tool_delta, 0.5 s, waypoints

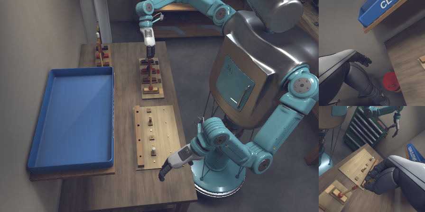R -14 815 1008, 0 100 0, 15 0 -99, 2, tips 16 38 124, 24 55 125, 6 54 126. L 92 812 381, 0 100 0, 91 0 42, 96, tips 15 12 123, 21 -106 124, 4 -106 125. Base. Camera 1104, 3 77 63, 100 -4 0

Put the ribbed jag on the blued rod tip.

R508380502501500452498t501512496i499494498m500493497 L500500500 B500500500
